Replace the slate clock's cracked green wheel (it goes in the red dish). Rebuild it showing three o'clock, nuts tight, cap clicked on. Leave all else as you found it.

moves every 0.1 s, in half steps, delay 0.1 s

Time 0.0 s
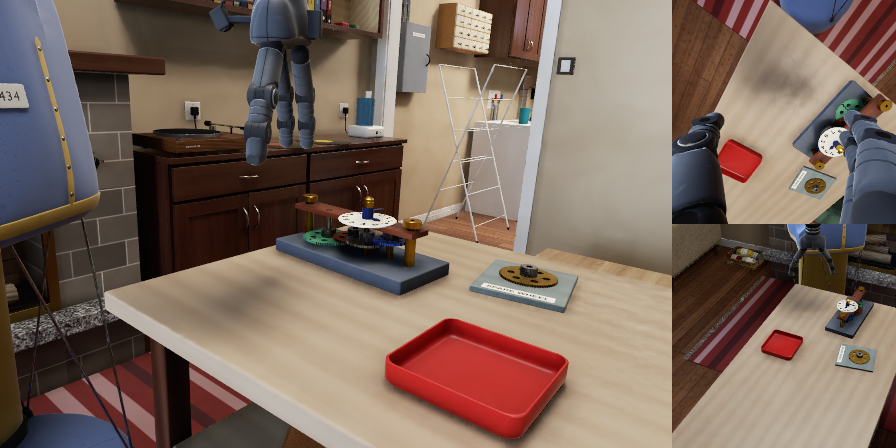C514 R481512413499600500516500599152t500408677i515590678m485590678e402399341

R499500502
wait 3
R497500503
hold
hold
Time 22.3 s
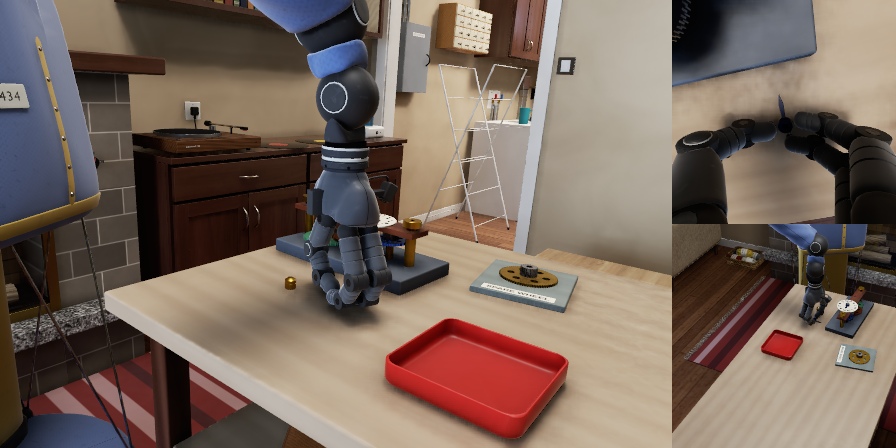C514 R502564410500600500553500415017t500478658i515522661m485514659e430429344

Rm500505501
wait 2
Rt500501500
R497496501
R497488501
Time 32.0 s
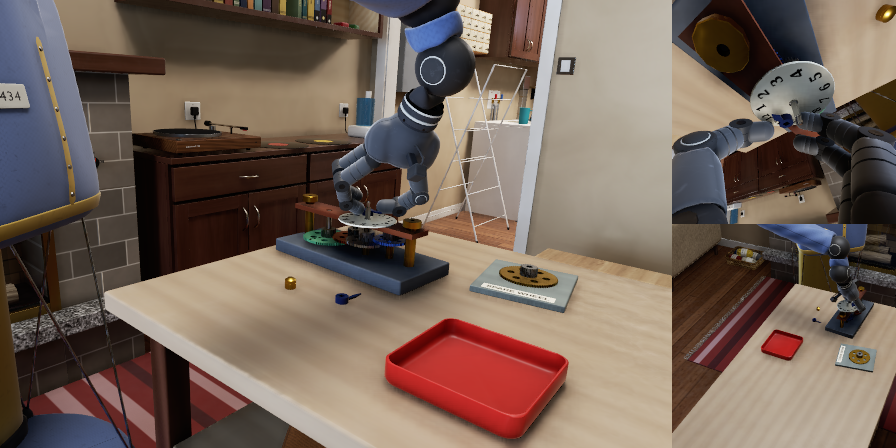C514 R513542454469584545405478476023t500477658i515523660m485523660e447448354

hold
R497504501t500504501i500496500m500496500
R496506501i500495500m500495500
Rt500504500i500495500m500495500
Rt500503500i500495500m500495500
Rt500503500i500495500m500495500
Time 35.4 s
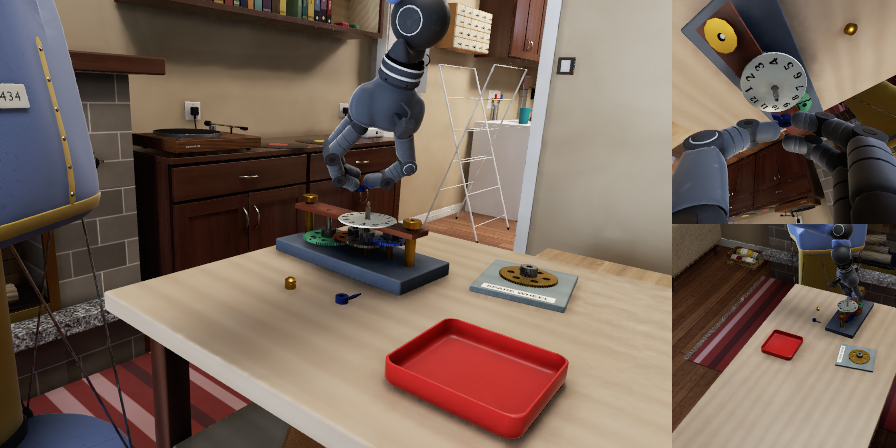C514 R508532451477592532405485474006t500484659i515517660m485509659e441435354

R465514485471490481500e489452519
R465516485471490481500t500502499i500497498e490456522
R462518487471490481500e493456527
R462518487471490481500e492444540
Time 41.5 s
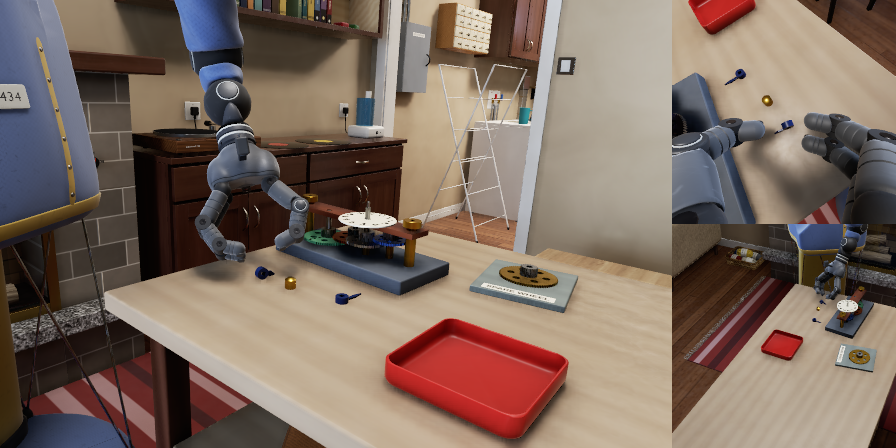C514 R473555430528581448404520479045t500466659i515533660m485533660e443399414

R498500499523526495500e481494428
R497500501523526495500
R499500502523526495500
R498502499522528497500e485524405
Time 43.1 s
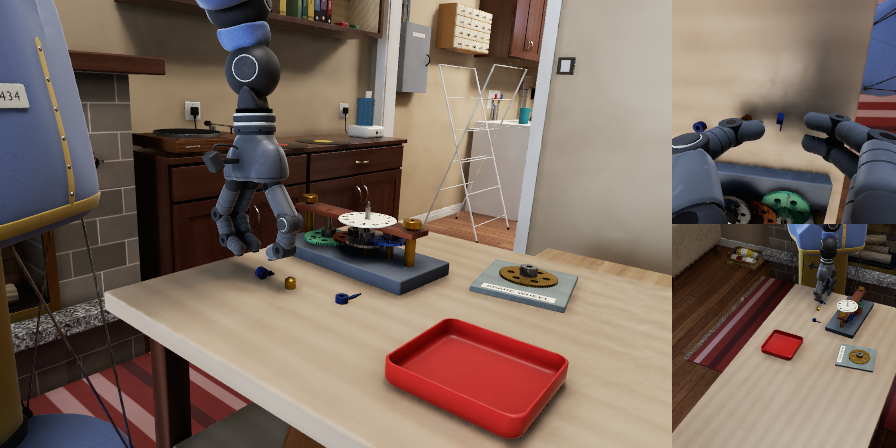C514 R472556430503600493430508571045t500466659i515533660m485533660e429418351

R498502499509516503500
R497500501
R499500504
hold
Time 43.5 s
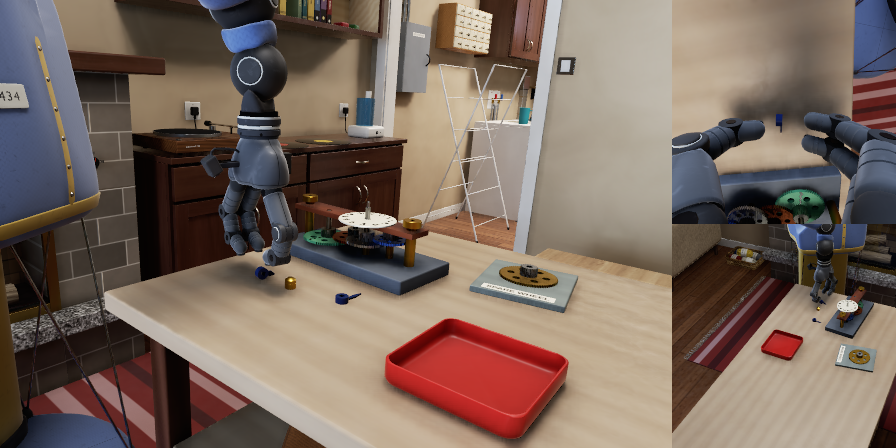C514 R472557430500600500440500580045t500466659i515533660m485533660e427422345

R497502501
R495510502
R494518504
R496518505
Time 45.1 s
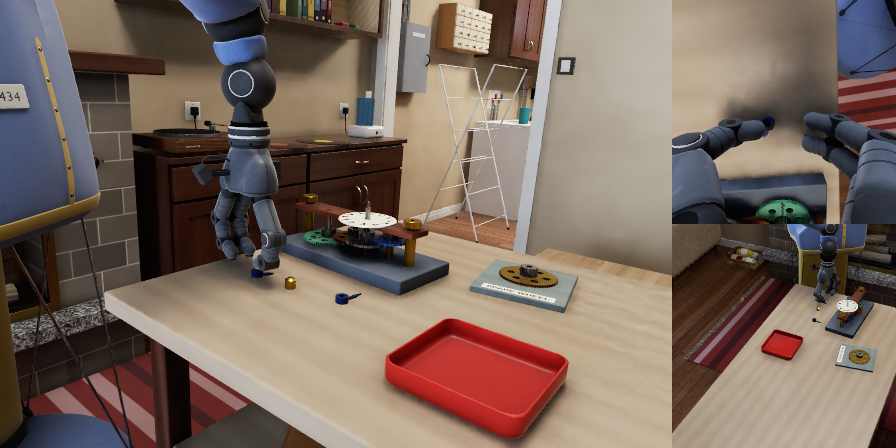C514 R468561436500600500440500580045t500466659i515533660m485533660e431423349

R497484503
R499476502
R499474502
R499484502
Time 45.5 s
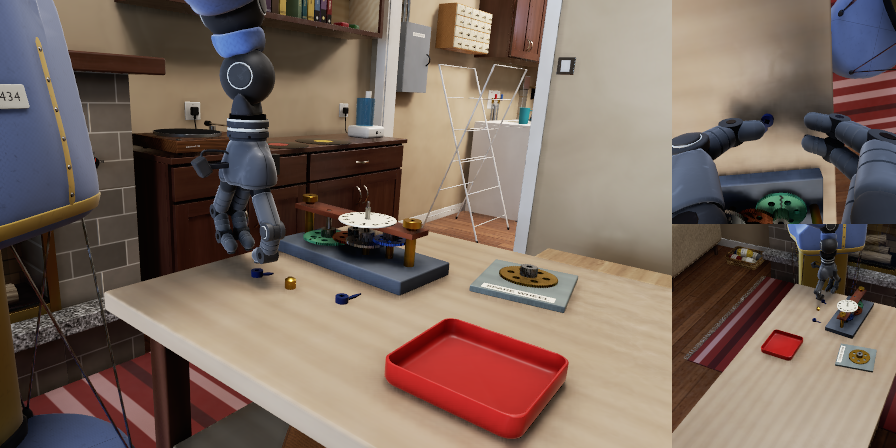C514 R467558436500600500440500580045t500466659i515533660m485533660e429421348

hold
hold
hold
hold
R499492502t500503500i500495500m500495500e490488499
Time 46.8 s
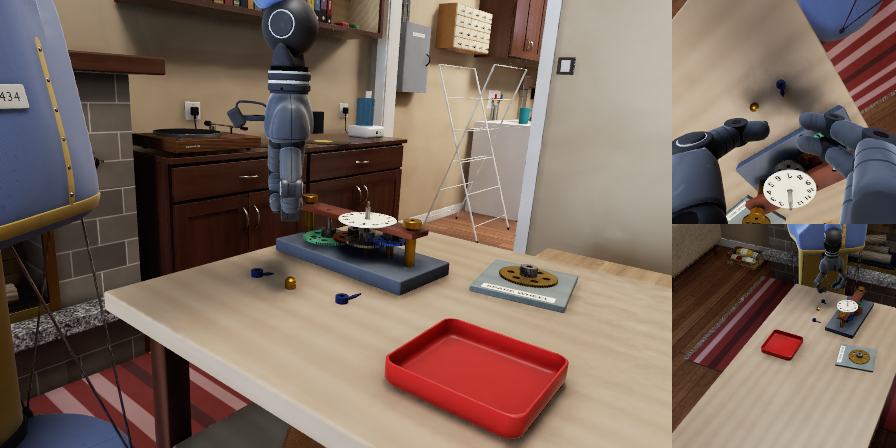C514 R485540435500600500493500600033t500471658i515526660m485527660e427415351

R601476498498600499500t500502500i500499500m500499500e534516531
R603482496498602499500t500500501e539522535
R603486498499600497500t500502500i500498499m500498499e540526536
R596496498499594497500t500501500i500501500m500499500e538518541
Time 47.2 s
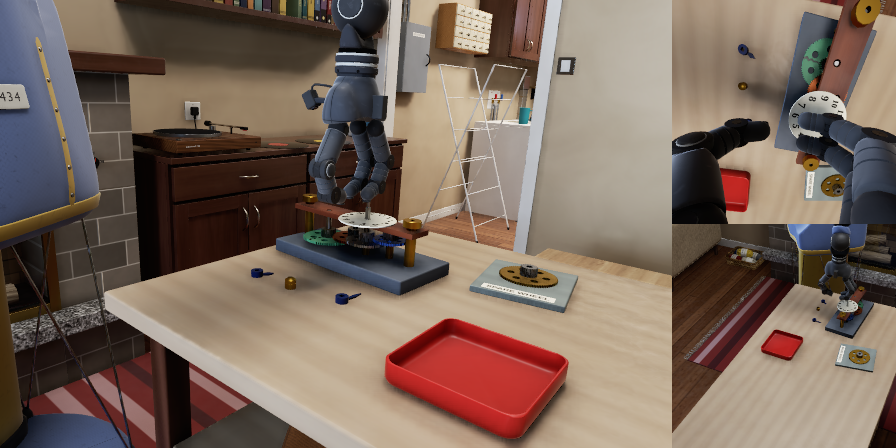C514 R505535434499600500557501582031t500472658i515525660m485526660e435419358

R585506498499586497500t500501500e531502549
R559514500499562497500i500501501e525506537
R534518499499534497500e517516517
R513514500499516497500
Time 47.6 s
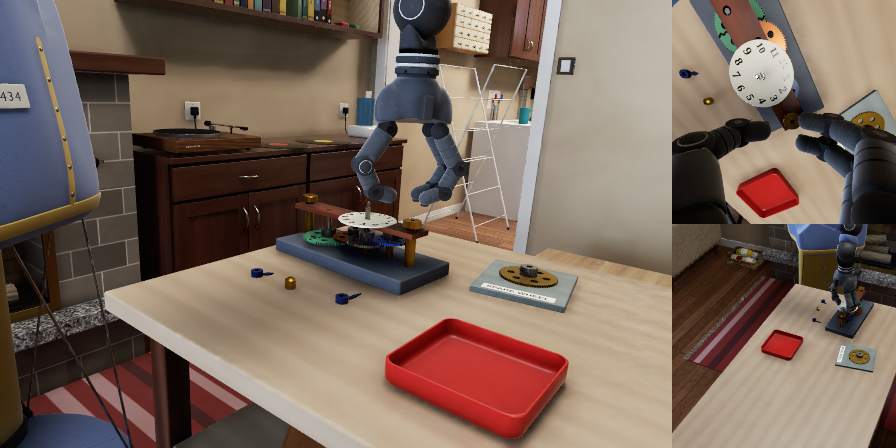C514 R525534433499600500596501527030t500473658i515526660m485526660e443422367

R502506501
hold
hold
hold
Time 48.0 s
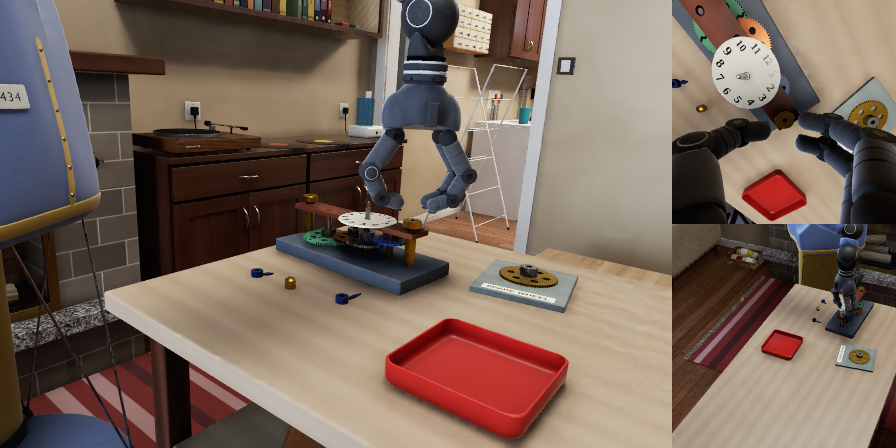C514 R529537433499600500599501516030t500473658i515526660m485525660e444424368

hold
R496502505
R495506509
R497512509500498500500
R498516506
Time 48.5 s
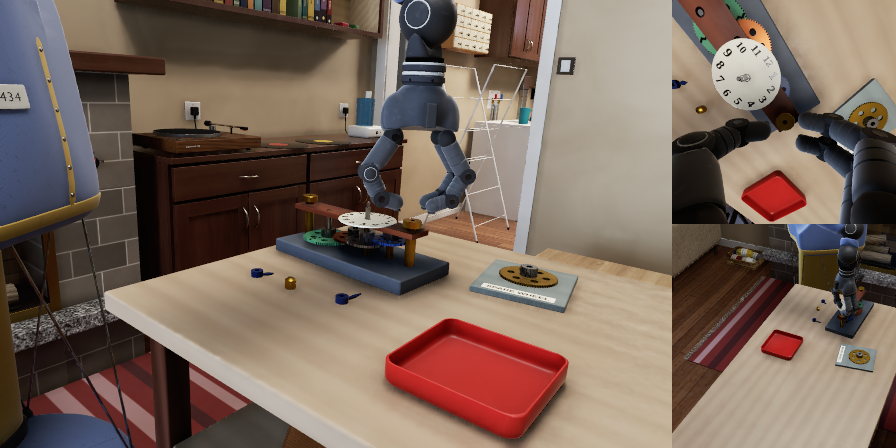C514 R528537433500600500599500516030t500473658i515526660m485525660e444424368

R499524504
R497528503
R497522501
R499514502
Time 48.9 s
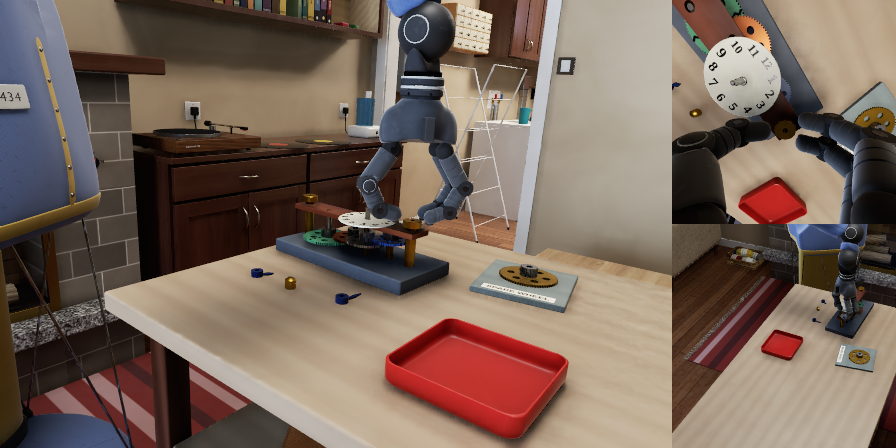C514 R528542434499600500599501517030t500473658i515526660m485525660e446427368

R499508504
hold
hold
Rt500504500i500496500m500496500
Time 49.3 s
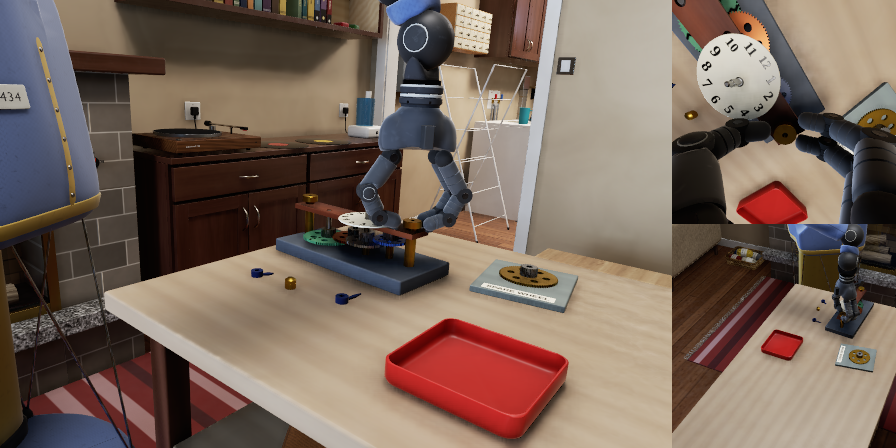C514 R528544434499600500599501517030t500473658i515526660m485525660e446428368

Rt500505500i500495500m500495500
Ri500495500m500495500
Rt500503500i500495500m500495500
Rt500498500i500495500m500499500
Ri500495500m500501500
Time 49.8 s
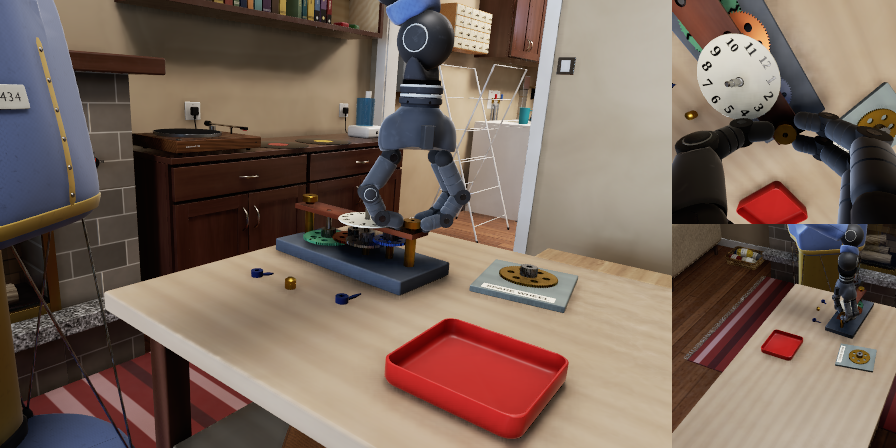C514 R528544434499600500599501517021t500477658i515520660m485521660e446428368

Ri500495500m500501500
Ri500495500
Ri500495500
Rt500502500i500499499m500499499
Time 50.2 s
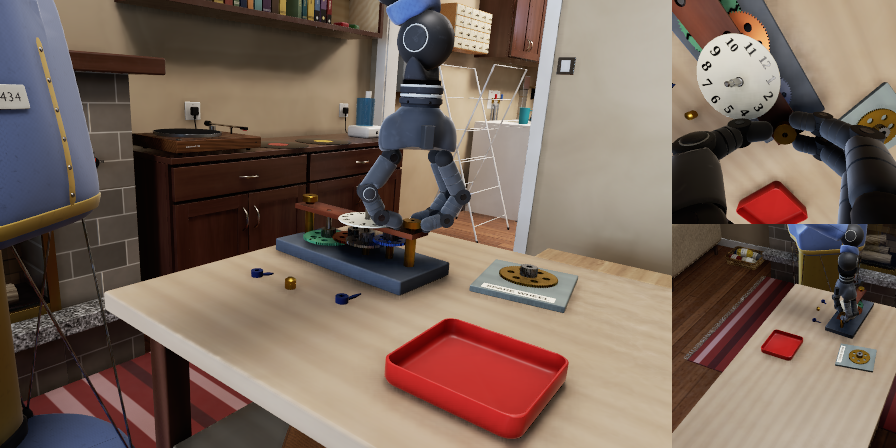C514 R528544434499600500599501517020t500475658i515514661m485521660e446428368

Rt500505499i500498498m500496499
Rt500509496i500495496m500494497
R497500501501496498500t500507497i500495497
R497500501501478498500t500506498i500495498m500494498e498488506
R500498500500456500500t500506498
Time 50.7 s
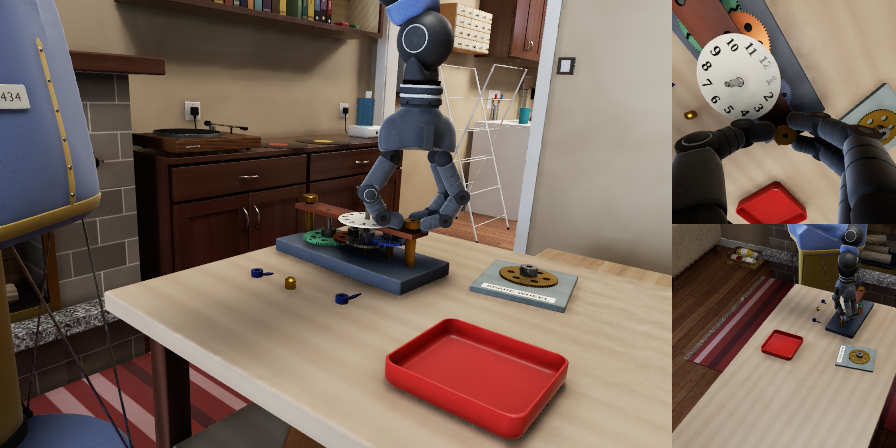C514 R528544434500600500598500519015t500479658i515512659m485520659e446428367

R500498500498430499500m500494498
R500500500498412499500t500507497i500495498m500494497e495472520
R502500501500404500500t500508496m500493497
R504500501500402500500t500509496i500494498m500492497e493468525
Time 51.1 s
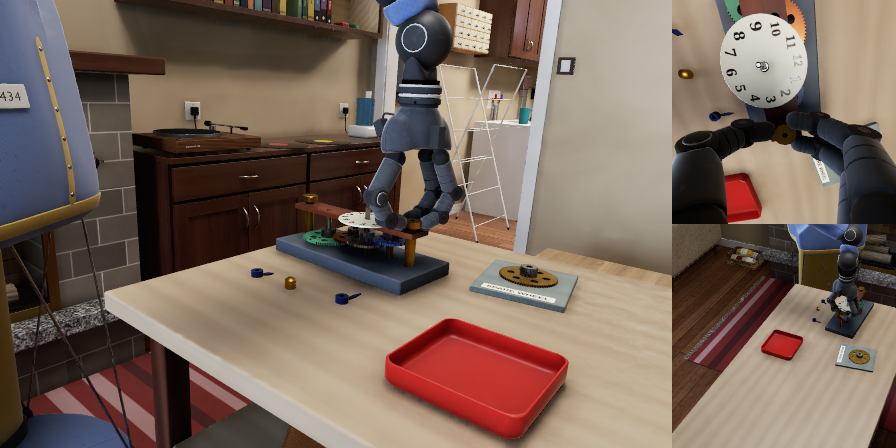C514 R528544434500600500577500563014t500478658i515511659m485519660e445423370

R504500501500404500500m500493497
R505500504498404499500e495466532
R505500504498400499500t500510495i500495497
R506500506500398500500e494466536
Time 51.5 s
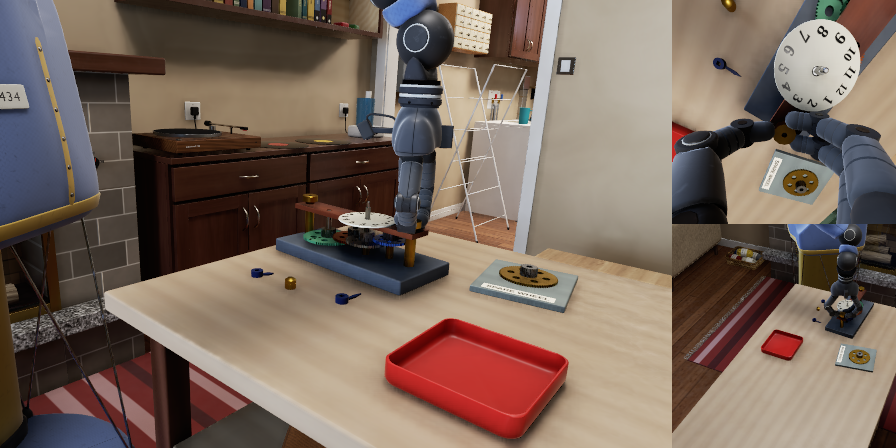C514 R528544433500600500514500599014t500478658i515511659m485518659e443416375

R506500506500398500500e492464540
R506500508498396499500e494466540
R505500510498398499500e495468543
R504498512500398500500e495468545
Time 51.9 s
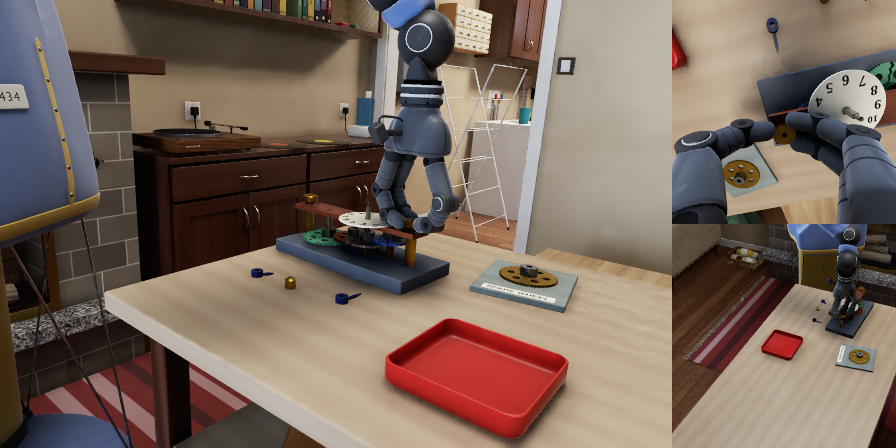C514 R528544433500600500440500580014t500478658i515511659m485518659e441408382

R502500511500396500500e494468547
R500500513498396499500
R499498515498400499500e496480535
R497500514500404500500e500494517
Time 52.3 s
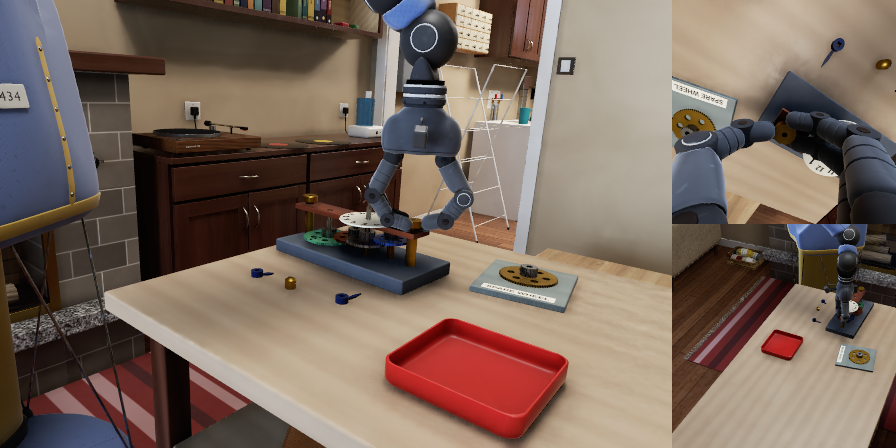C514 R529544433500600500401500514014t500478658i515511659m485518659e440401391

R495500513500406500500e499498508
R493500513499406497500e500498506
R493500513499406497500e502500505
R492500512498406499500e503500503
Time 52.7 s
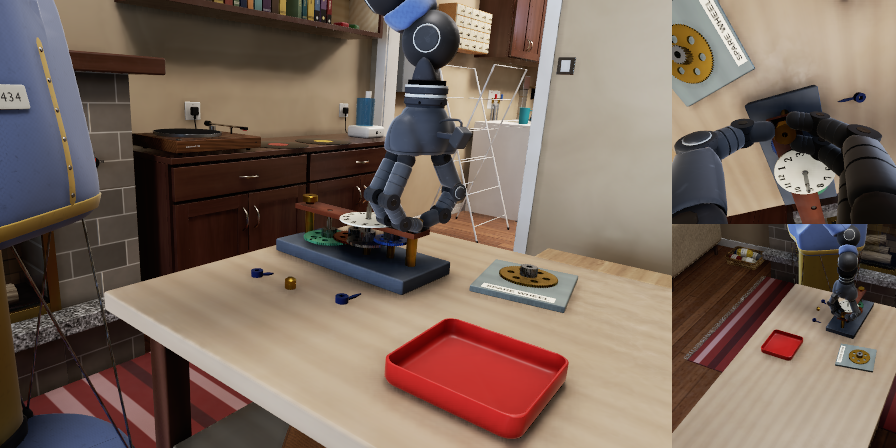C514 R530544433500600501417500444014t500478658i515511659m485518659e439400393

R490500511498406499500e503502503
R490500511498408499500e501502503
R488500511498408499500e501500503
R488500509498406499500e500500500
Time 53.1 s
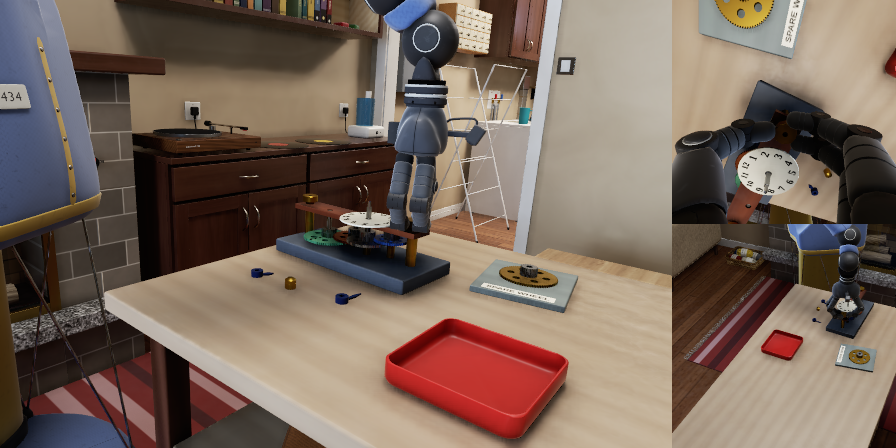C514 R530544434500600500474500404014t500479658i515512660m485519660e439400394

R489500507500406500500e501500498
R488500504500406500500e501500498
R488500504498408499500e501502498
R490500503498430499500e501502498
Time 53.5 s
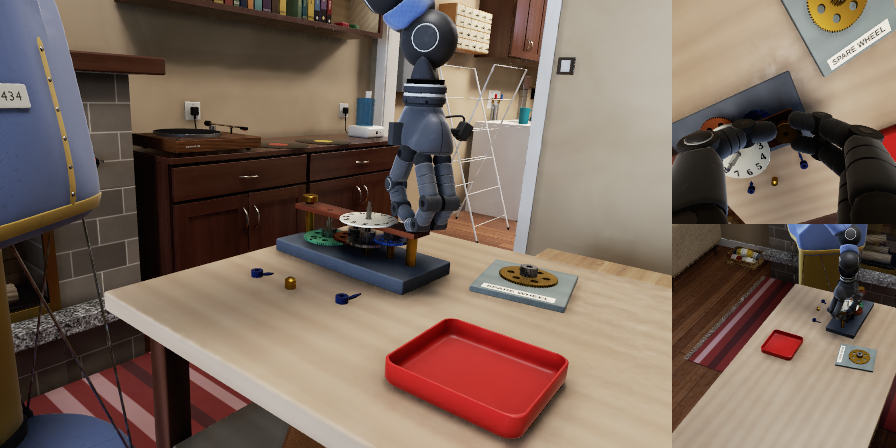C514 R529544434500600501544501410014t500480658i515514660m485519660e439399394

R491502501500466500500
hold
hold
Rt500505497i500493497m500494497e501508492
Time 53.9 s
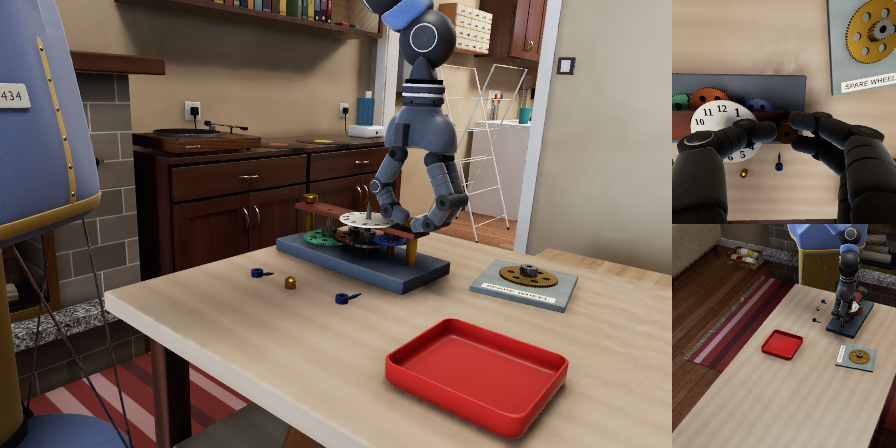C514 R529544434500600500571500429014t500481658i515514660m485520660e439399394

R493500502500504500500t500502499i500497499m500498499e504514482
R493502502500516500500t500499500i500501500m500501500e509524469
R496502501500530500500t500498500i500502500m500502500e512532460
R496504501500560500500t500497500i500503500m500503500
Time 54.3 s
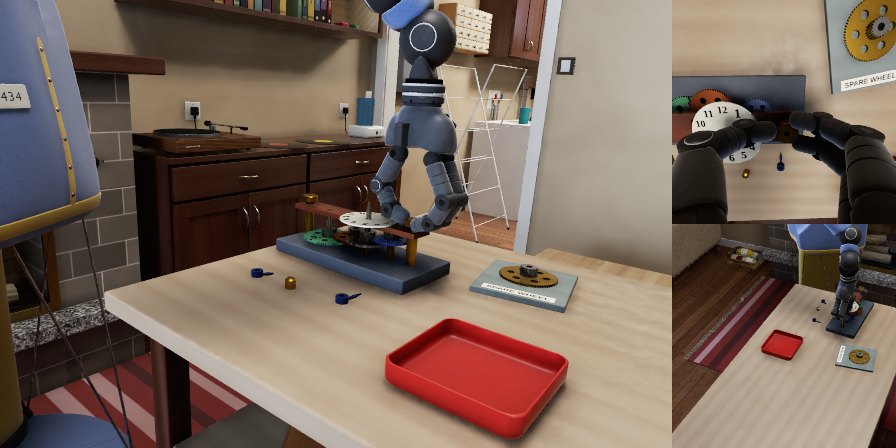C514 R529544435500600500567500426016t500480658i515515661m485521660e440402390

R496504501500590500500t500496500i500504500m500504500
R497502501500602500500t500496500i500508499m500504500
R497502501500604500500i500508499m500501499
R499502502500604500500i500506499m500499500
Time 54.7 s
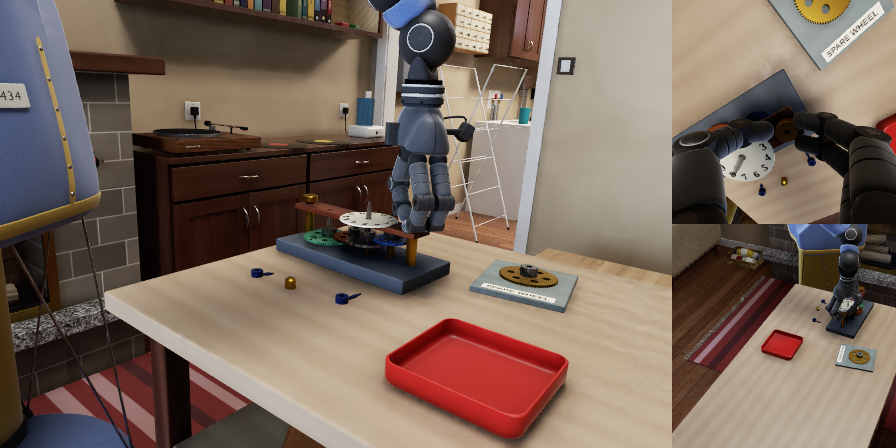C514 R529544434500600500514500401025t500476658i515521661m485525660e442410381

R501500503500602500500i500501500
R499502502500602500500e511534481
R500502500500602500500t500500501
R500500500500600500500i500499501
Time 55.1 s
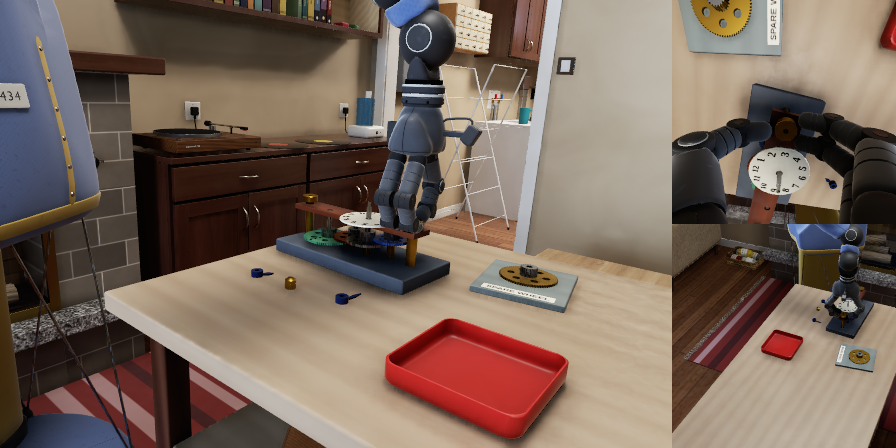C514 R529544434500600500439500421028t500474658i515526660m485524660e444418374

R500500500500598500500i500499500
R498500499500596500500e510528489
R498500499499596502500
R499500504500596500500
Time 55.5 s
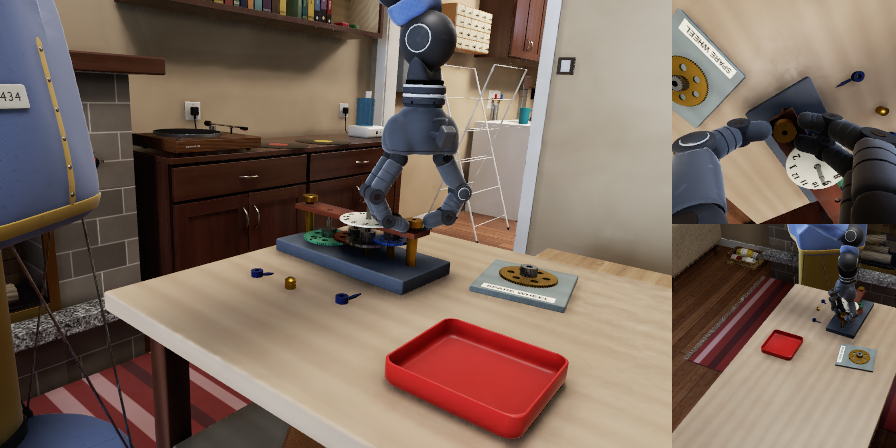C514 R530544433500600500401500485028t500474659i515525660m485524660e446425369

R499502504500596500500
R497502501500596500500e506526489
R496500499500596500500
R496500501500596500500
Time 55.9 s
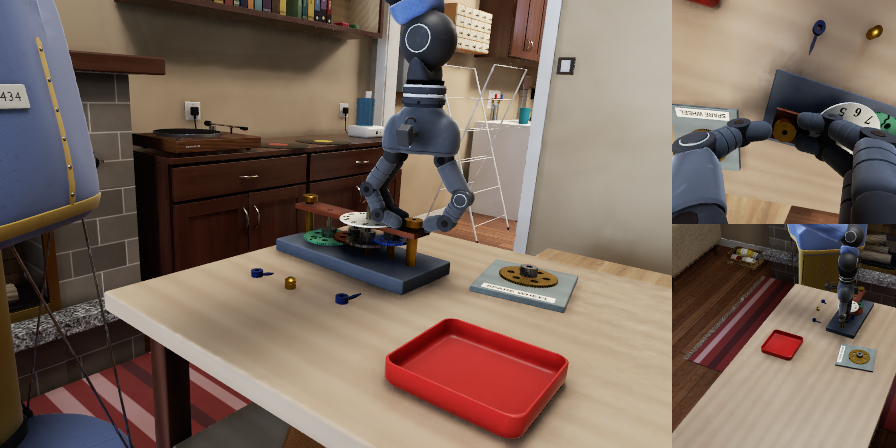C514 R530544434500600500412500548028t500474659i515524660m485524660e447432366

R497500501500598500500e507524492
R497502501500598500500
R497502503500596500500
R497500501500596500500e505524493
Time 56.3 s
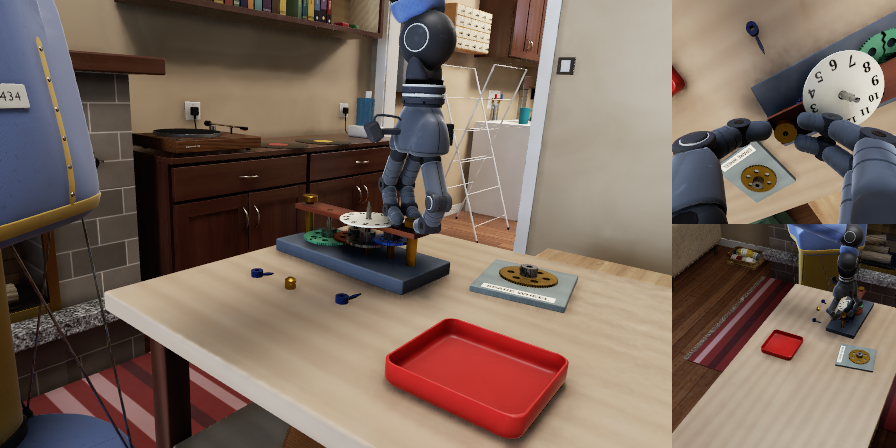C514 R529544433500600500478500598027t500474659i515524660m485524660e448438363

R496500501502594501500
R497500503500590500500e504520495
R497502503500588500500e504508501
R498500506500586500500e500488506
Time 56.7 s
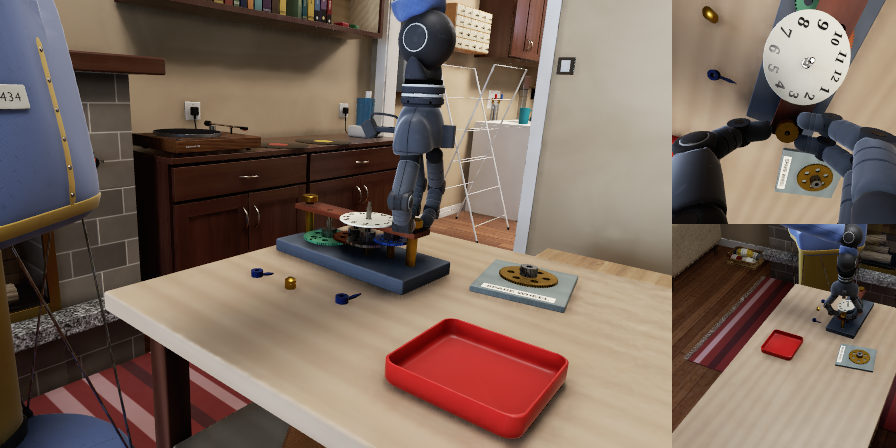C514 R529544433500600500549500587027t500474659i515524660m485524660e449443361

R496500505500588500500e501492504
R496500505500590500500
R497502501500590500500e504520495
R499500502500586500500e500502500
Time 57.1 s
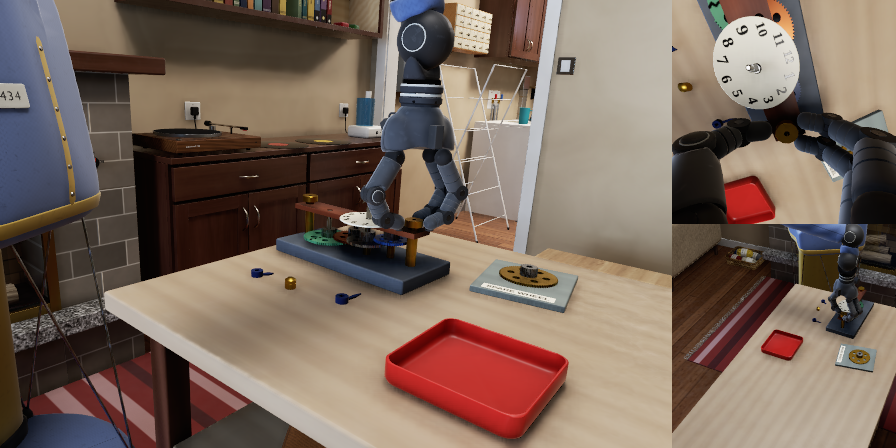C514 R528544434500600500593500537027t500474659i515524660m485524660e449443361

R499500504500574500500
R496500505500540500500
R497502501500512500500
hold
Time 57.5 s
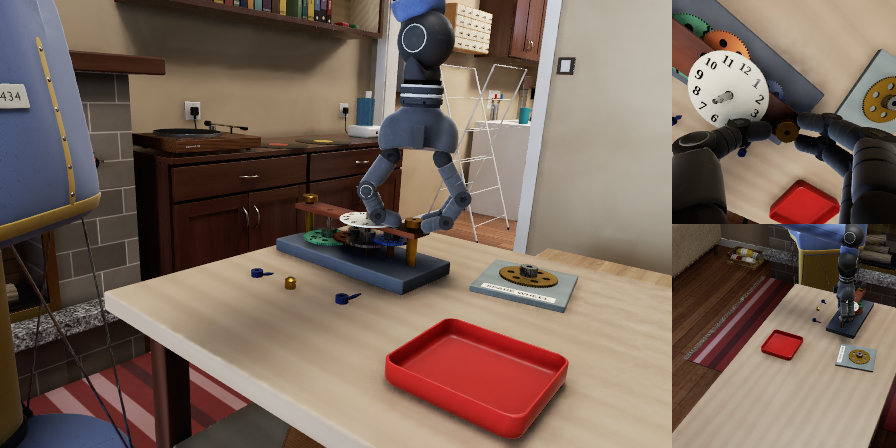C514 R528544434500600500599500486027t500474659i515524660m485524660e450445361

hold
R502500505t500505500i500495501m500495500e499484508
R504500508e499476515
R502498507i500495500m500495500
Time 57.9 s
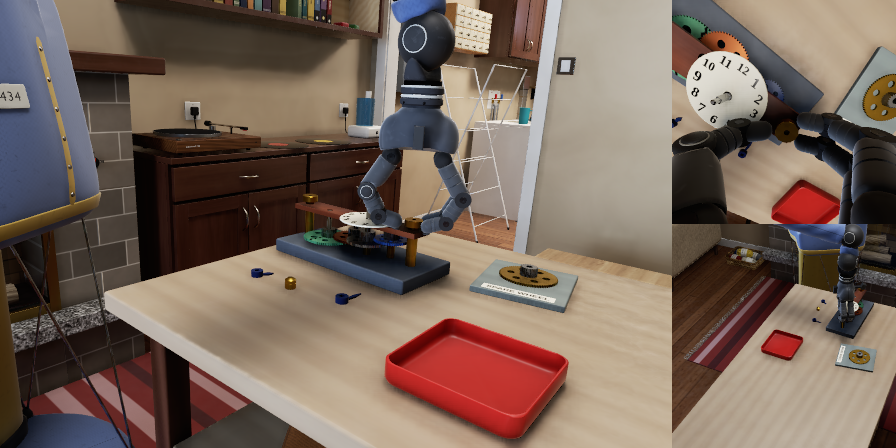C514 R529544434500600500599500485025t500475659i515523660m485523660e450444362

Rt500498500i500494500m500499500
Ri500494499
R500502500500496500500i500495500
R497500501500478500500t500501499i500499499m500499499e499490504
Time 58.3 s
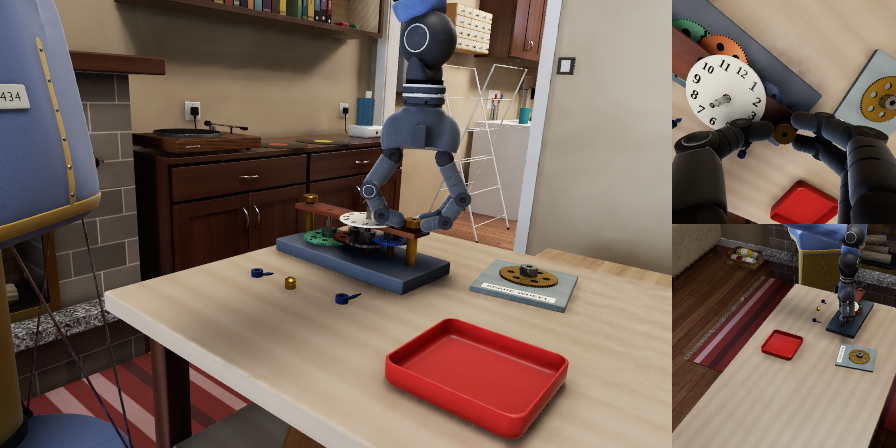C514 R529544435500600500599500485020t500476659i515516660m485520661e450442363

R497500501500454500500t500504498i500499499m500497498
R497500501500430500500t500505498i500498498m500496498
R498500499500412500500t500506498i500497499
R500500500499406497500i500497499m500496499e495476509
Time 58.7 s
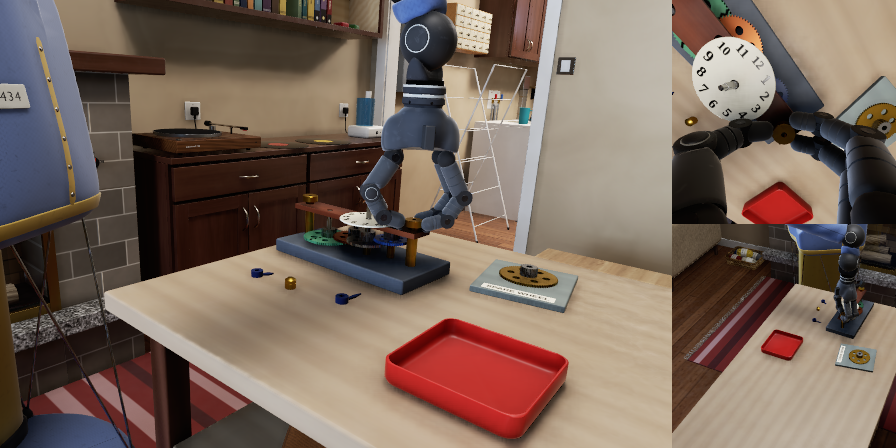C514 R529544435499600500598501519018t500477658i515515660m485519659e449440363

R502500501499404497500t500506497i500496498
R502498501500404500500i500496498m500496499e497472516
R502500501499404502500t500507497m500496498
R504500501500404500500
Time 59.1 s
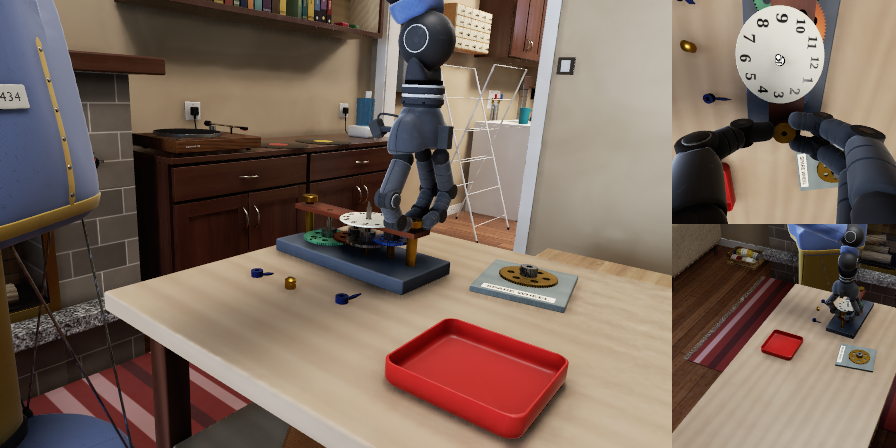C514 R529544434500600500560500580015t500478658i515514659m485517659e448434365

R504498501500404500500t500508497i500494498m500495498e496470518
R503498503498404499500
R505498504498404499500e496466524
R507500505500404500500
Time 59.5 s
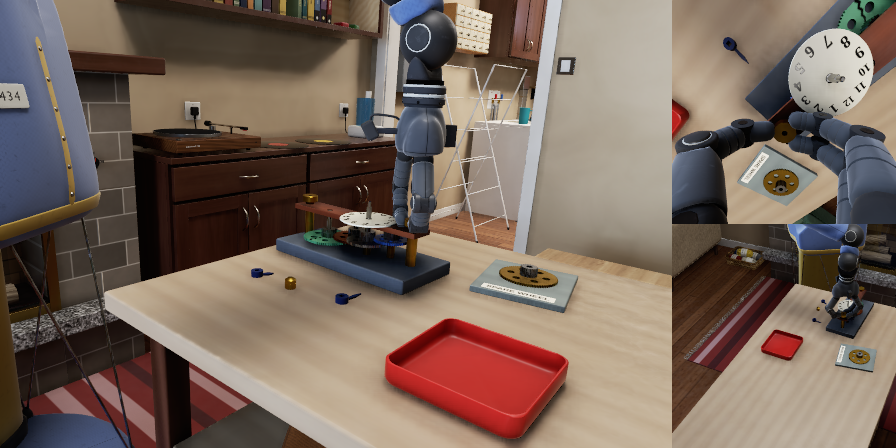C514 R529544434500600500490500599015t500479658i515514660m485517659e447428368

R506500506500404500500e495468526
R504500506500404500500e494466528
R504500508500400500500
R506500508498398499500
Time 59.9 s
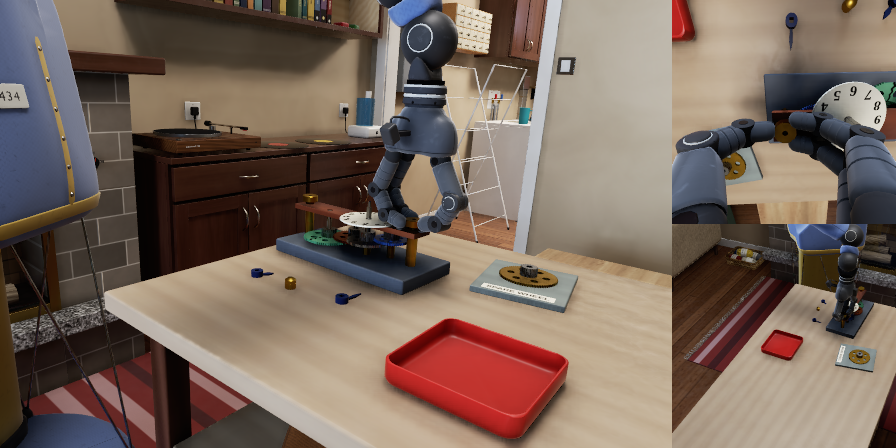C514 R530544433500600500425500566014t500479658i515515660m485517659e445421373

R506500508498400499500e492464533
R503498510500400500500e492462535
R502500511500398500500e492464535
R502500511501398498500e492466535
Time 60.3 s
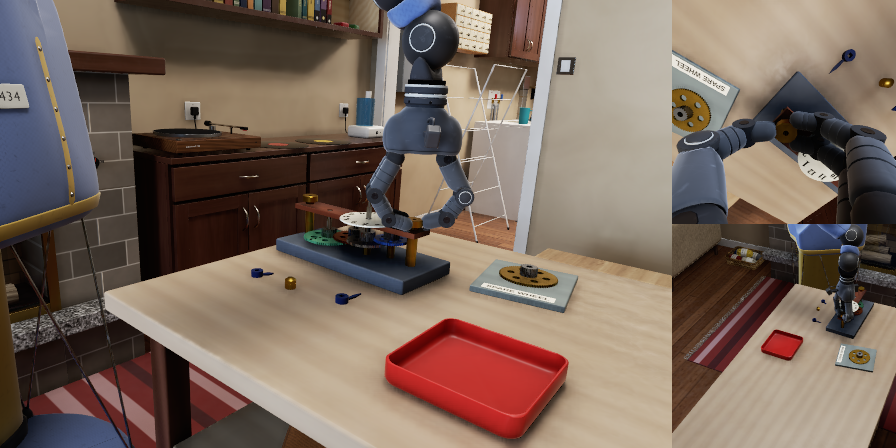C514 R530544434499600500400499495014t500480658i515516660m485517660e444414379

R500500511499398497500e491466537
R500500511498398499500e492468540
R499500510500400500500t500505497i500491496e492468542
R499500510500402500500
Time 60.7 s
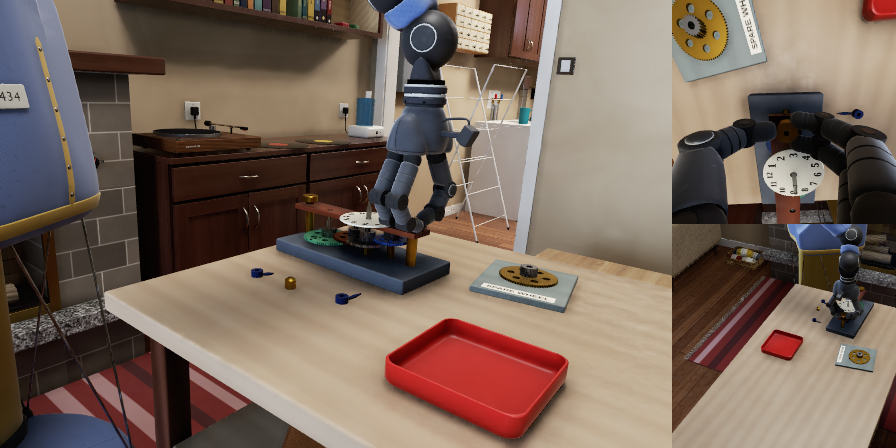C514 R530544434500600500433500426014t500480658i515516660m485518660e442406387

R499500508500404500500
R499500508500406500500e496484524
R497500508501408498500e499494508
R498500506501408498500e500500500
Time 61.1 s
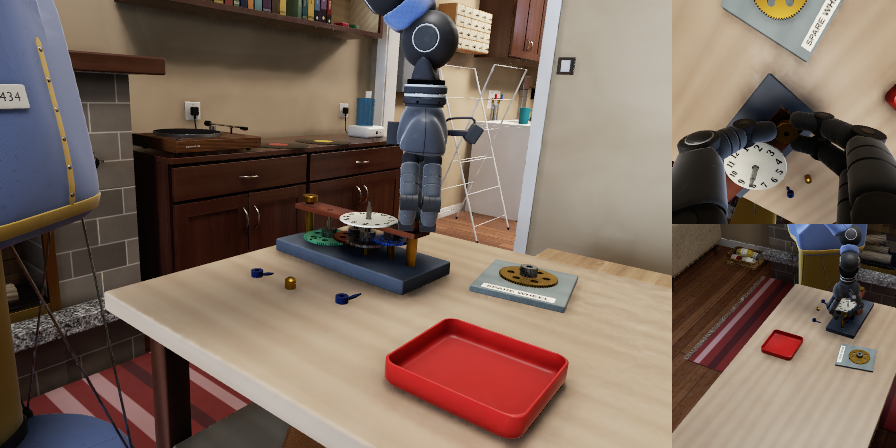C514 R530544434500600500501500400014t500480658i515516660m485518660e440400394

R498500506498408499500e502502501
R500500506498410499500e504504501
R500500506500440500500
R500500506500476500500
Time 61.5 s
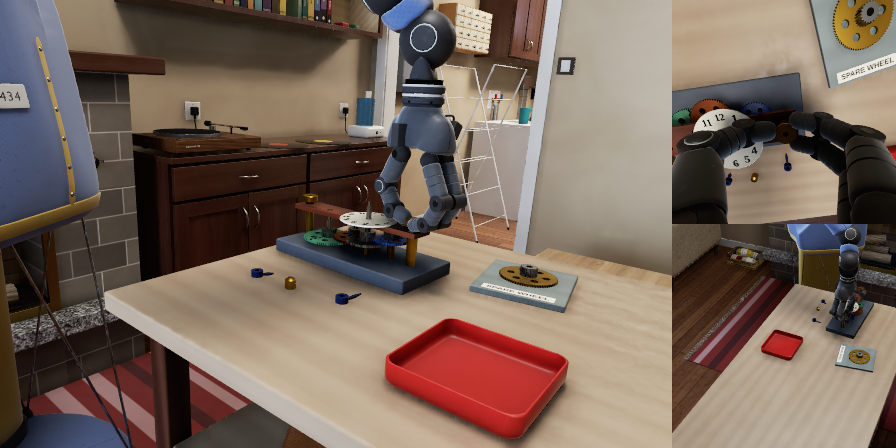C514 R529544434500600500559500419014t500480658i515515660m485518660e439400394

hold
hold
R499500508500502500500t500504499i500495498m500496499e505510491
R499500508500506500500t500501500i500499500m500499500e509518482
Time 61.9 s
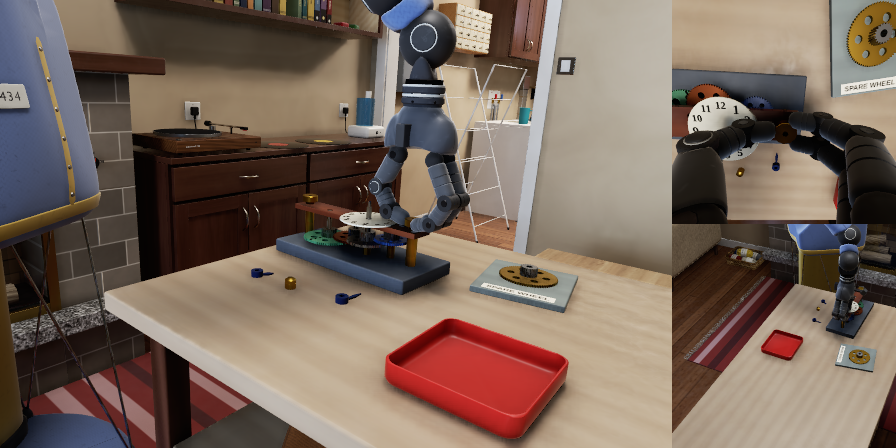C514 R529544434500600500573500432014t500479658i515515660m485517660e439399394

R500500506500514500500t500499500i500501500m500501500e511524474
R500502506500530500500t500497500i500502500m500502500e514532467
R500502506500562500500t500496499i500504499m500503499
R500502506500590500500t500495500i500508500m500504500
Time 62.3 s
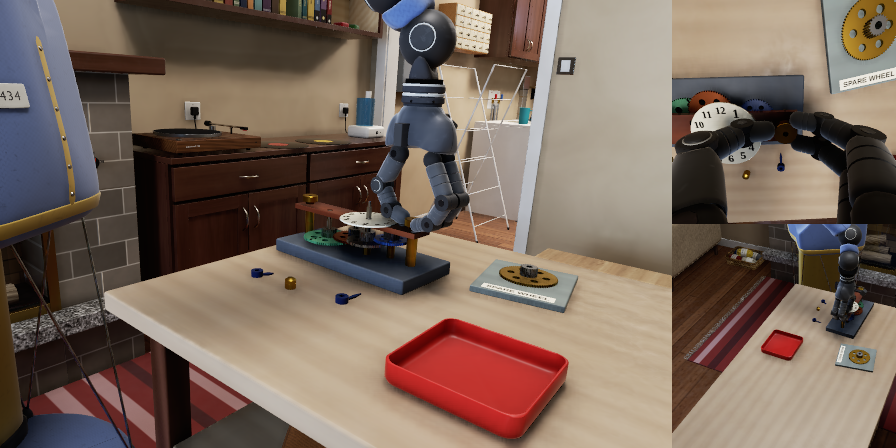C514 R529544434500600500568500426017t500478659i515516660m485519660e441404388

R501502504500602500500t500498500i500509500m500504500
R501500503500604500500i500508500
R499500504500604500500i500502500m500501499
R499502504500602500500m500499499
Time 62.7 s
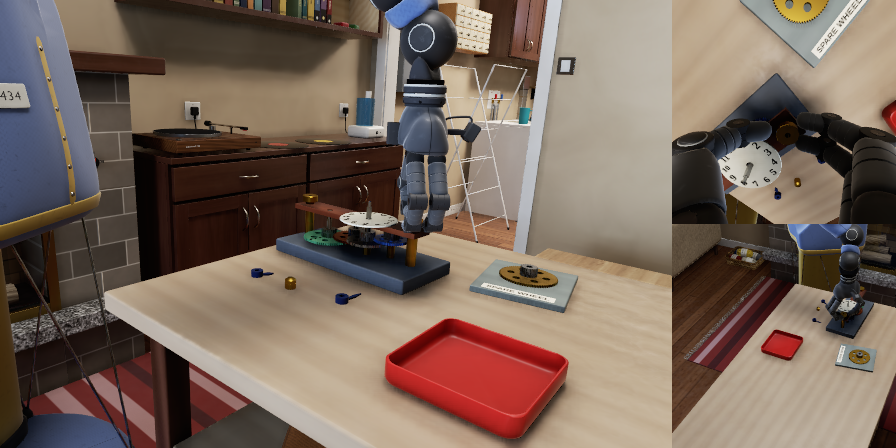C514 R530544435501600500507500400028t500474659i515524660m485525661e443412380

R500502500500600500500i500498500m500499500
R500500500500598500500e510532482
R500500500502598501500
R499500502502598501500
